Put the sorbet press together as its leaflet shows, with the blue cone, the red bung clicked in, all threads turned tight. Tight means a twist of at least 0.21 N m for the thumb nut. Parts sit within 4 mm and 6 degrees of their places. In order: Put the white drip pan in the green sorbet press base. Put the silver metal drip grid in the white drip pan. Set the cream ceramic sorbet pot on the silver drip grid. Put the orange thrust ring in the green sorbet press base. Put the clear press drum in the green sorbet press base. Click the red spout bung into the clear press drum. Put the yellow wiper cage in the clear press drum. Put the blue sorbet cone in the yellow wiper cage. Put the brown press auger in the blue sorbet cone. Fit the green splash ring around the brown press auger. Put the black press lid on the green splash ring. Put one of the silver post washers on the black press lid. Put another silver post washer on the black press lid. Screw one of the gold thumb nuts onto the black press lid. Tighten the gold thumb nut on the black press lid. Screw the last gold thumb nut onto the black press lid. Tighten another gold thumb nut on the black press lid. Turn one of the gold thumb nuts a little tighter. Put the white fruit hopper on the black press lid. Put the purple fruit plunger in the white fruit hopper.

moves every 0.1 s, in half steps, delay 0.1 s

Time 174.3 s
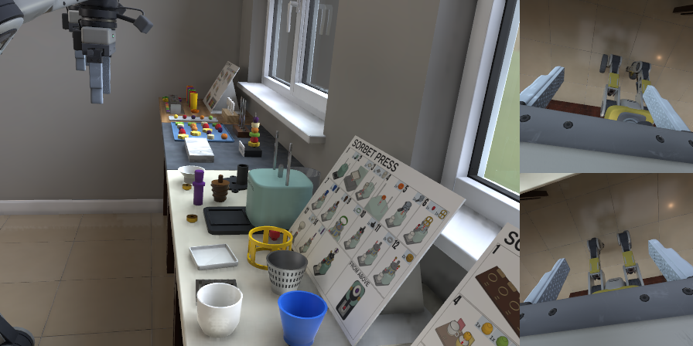C518 R425543481500600500519500402110e408506413 L394537546500600500519500402110e337500586

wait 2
L500500503
L498498507500496500500
L496496514500494497500
L494496518500494497500e480502504
L491496521499492498500e476500502
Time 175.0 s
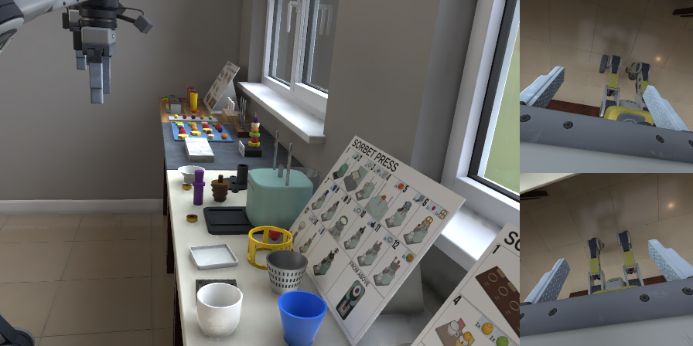C518 R425543481500600500519500402110e408506413 L394536547501600500521500402110e336500587

L489494525497490497500e473502505
L489494530499488496500e470506507
L486494533499486496500e468508509
L484496534496486495500e464512510
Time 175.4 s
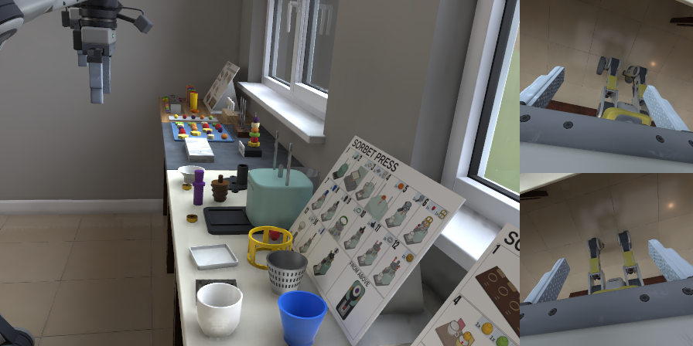C518 R425543481500600500519500402110e408506413 L392535553504600499528498404110e330501588

L481496537495484494500e459514511
L478498539495484494500e459518511
L478500539493484495500e461522512
L478504539491484495500e461526512
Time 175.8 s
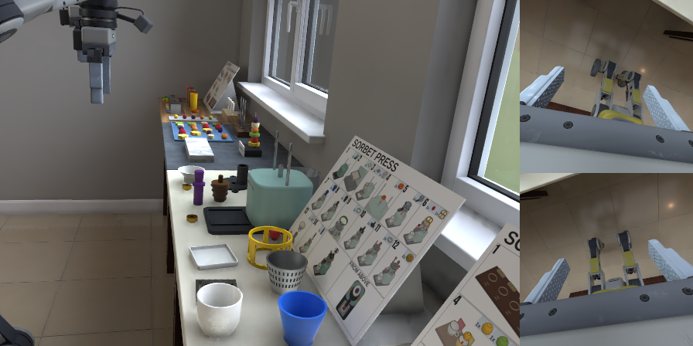C518 R425543481500600500519500402110e408506413 L388535561508600496539493408110e321505590

L478506539491484495500e461530512
L476510536491486495500e462534514
L477512532488486495500e465538514
L480516530485488494500e468542514
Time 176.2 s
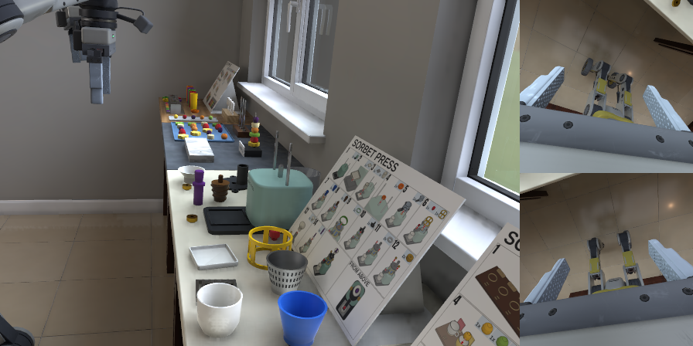C518 R425543481500600500519500402110e408506413 L383536570513599489550484415110e312512594

L482520525485490494500e472546513
L484524521485492497500e480548514
L489526515485494497500e486550514
L494528508485498497500e492552515
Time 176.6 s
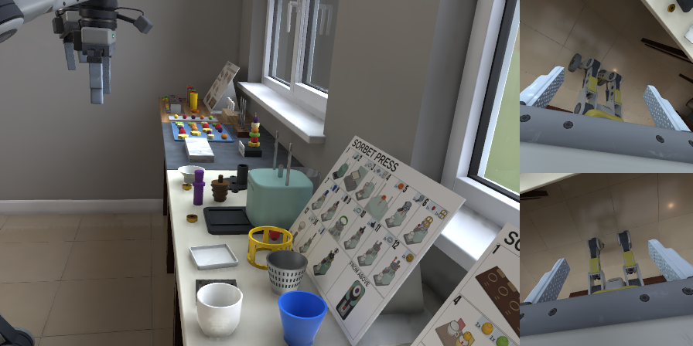C518 R425543481500600500519500402110e408506413 L379540576519596478555472422110e306522597

L498528501485500497500e499550514
L505528496485502497500e509548514
L508526491486506499500e517548514
L511526485487508500500e524542513
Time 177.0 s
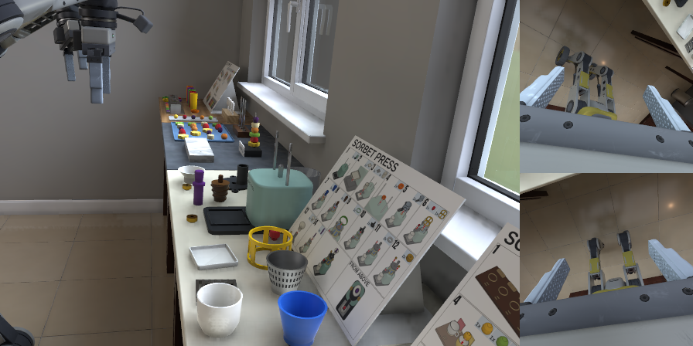C518 R425543481500600500519500402110e408506413 L378546576521592467555461426110e305534600

L516522479489510499500e530540514
L519518473492514499500e536536512
L521516469494516500500
L521514466496516501500e543524508
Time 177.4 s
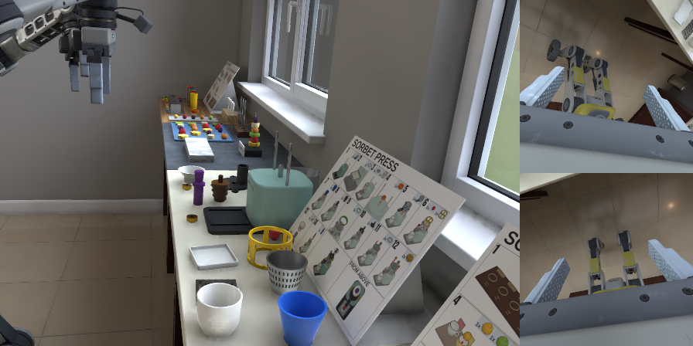C518 R425543481500600500519500402110e408506413 L382551572518589457548454426110e312543603

Re499498498 L520510465498516501500e545514507
L520506465503516500500e547504503
Re498498501 L522502461506518500500e552496503
L520502462507518502500e548488499
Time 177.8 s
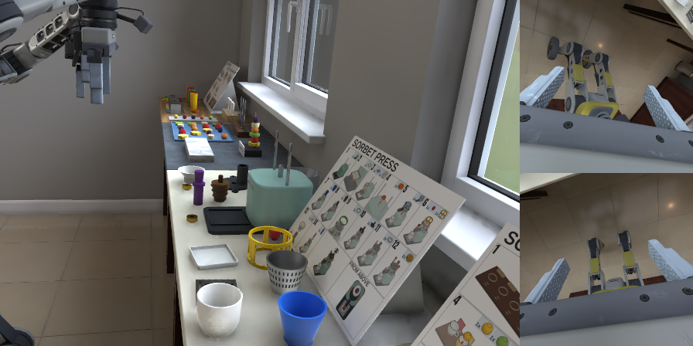C518 R425543481500600500519500402110e408505413 L386554564513588455539454421110e322546604

L517500467510516502500e544484497
L514498470513514503500e541478497
L512496471514512501500e537474495
L509496474516512500500e532472494
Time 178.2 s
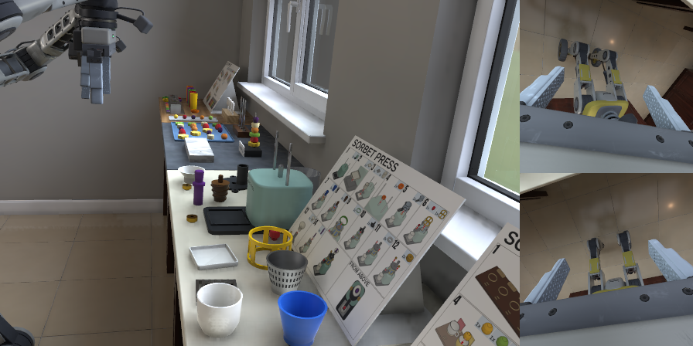C518 R425543481500600500519500402110e408505413 L390554557506591459531459414110e332543604

L508494478516510500500e528468492
L506494482517508501500e522464492
L504494486517508501500e521464490
L504494489517506501500e518466490
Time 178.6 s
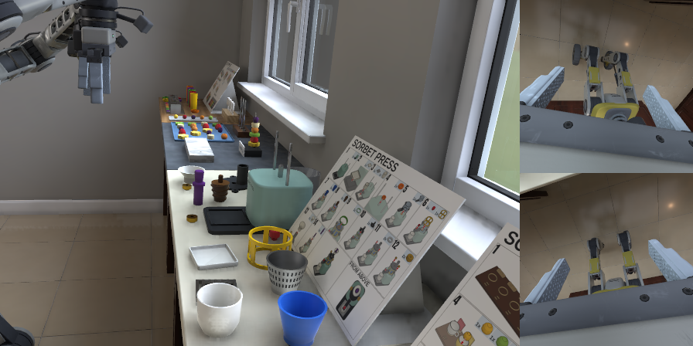C518 R425543481500600500519500402110e408505413 L392553551502596472523472407110e339535602

L504494492517504501500e515468490
L502494496516504500500e508464488
L502494499516502500500
L502494499513500500500e505474491
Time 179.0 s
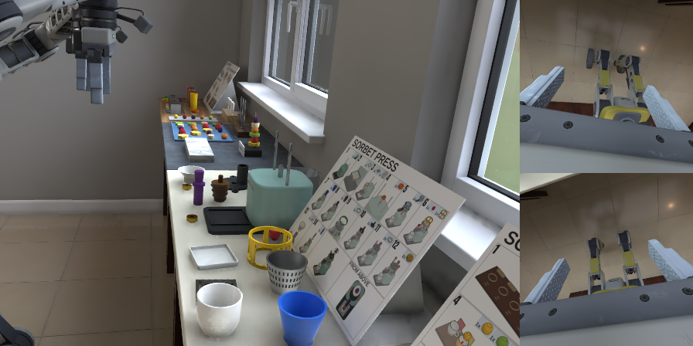C518 R425543481500600500519500402110e408505413 L392551550500599483519484403110e342528600

L500496500513500500500
L498494501511500501500e501476492
L500494500508500501500
L500496500507500499500e499482493
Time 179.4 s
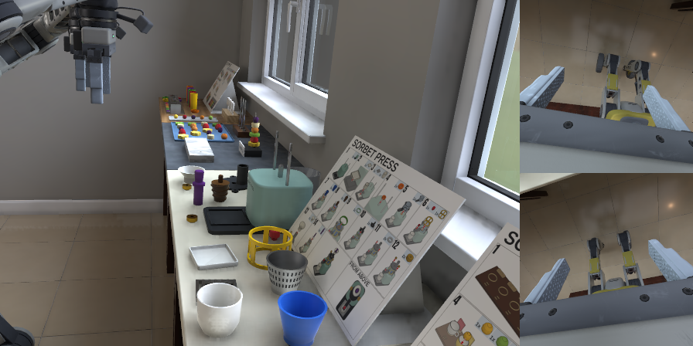C518 R425543481500600500519500402110e408505413 L392550550500600495519495402110e343522598

L498498501507500499500e498486494
Le499490496
L501498502
hold
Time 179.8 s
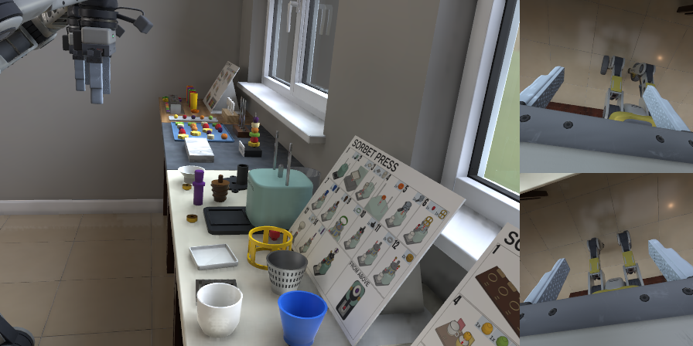C518 R425543481500600500519500402110e408505413 L392549550500600500519499402110e343519597

L500500500
hold
hold
B502500502
B510500512
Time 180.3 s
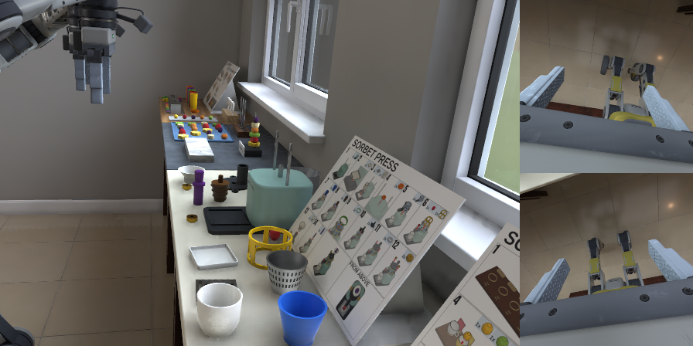C518 R425543481500600500519500402110e408505413 L392549550500600499519499402110e343519597

B522501528
L503502503 B535501543
R504502505 B546502555
B552503563
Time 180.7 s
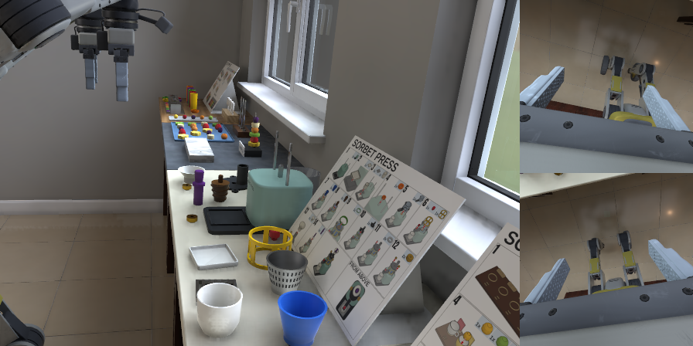C518 R435543494500600500529500404110e421505421 L395549559501600499529499404110e342519600

B553503565
B550503562
B543502554
B533502542
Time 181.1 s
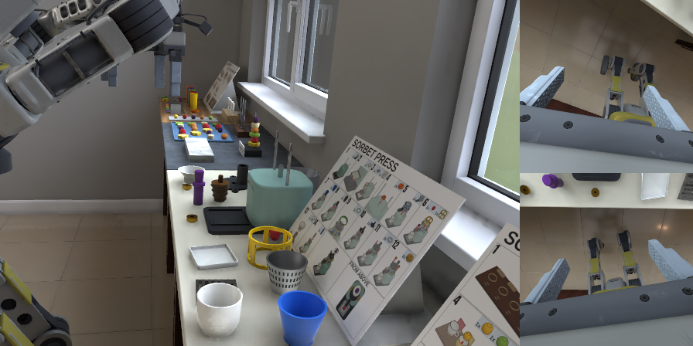C518 R451543522500600500547500412110e452505448 L400549578501600499547499412110e339519607

B521501526
B509500508
L500498497 B509500490
B521500472
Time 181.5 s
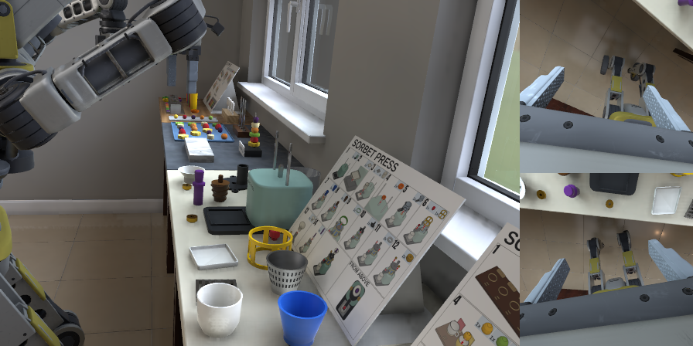C518 R455543532500600500552500415110e464505462 L400550585501600499552499415110e337519611

R506502500 B537499456
L508504504 B548497445
R506502498 B554497438
B555497436
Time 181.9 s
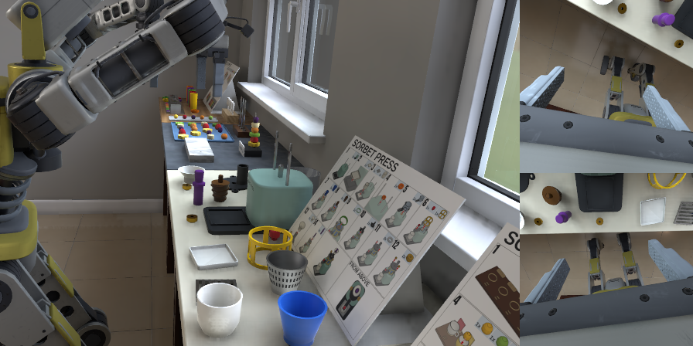C518 R476543526500600500539500408110e472505456 L429549586501600499539499408110e365519620

L502500499 B552497440
B544498450
B531499464
L493498501 B516499481
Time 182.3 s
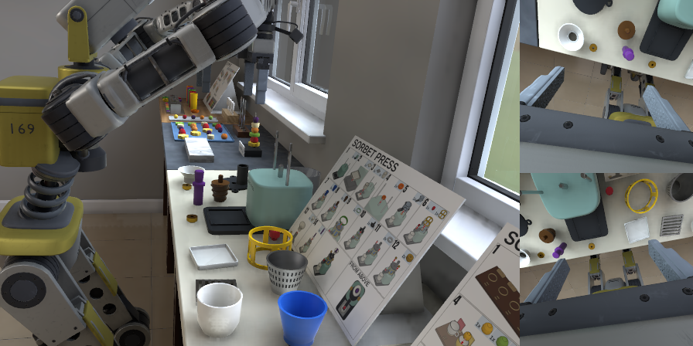C518 R501544515500600500523500403110e485505447 L465549583500600499523499403110e410519627

R493498501
R494498502
hold
hold
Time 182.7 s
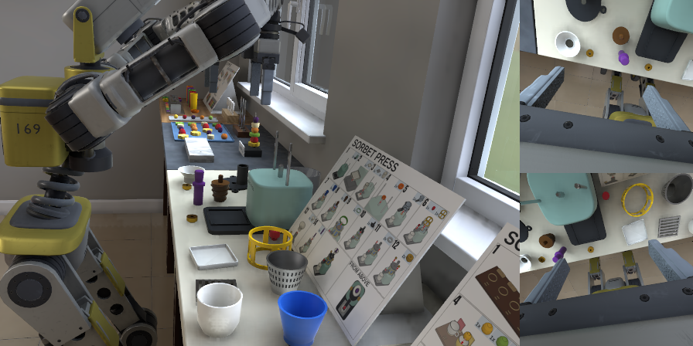C518 R502543514500600500521500402110e487505445 L468549582500600499521499402110e418519628

hold
hold
hold
R496514495
R493530488500498500500
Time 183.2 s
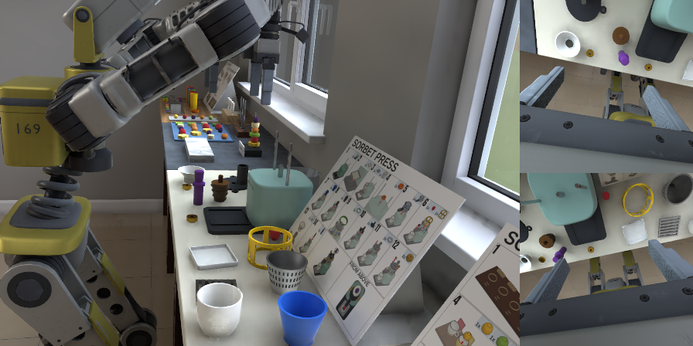C518 R502543514500600500521500402110e487505445 L468549582500600499521499402110e417519628

R488554476500496500500
R481574469500496500500
R478586464500496500500
R476590462500494500500e505532454
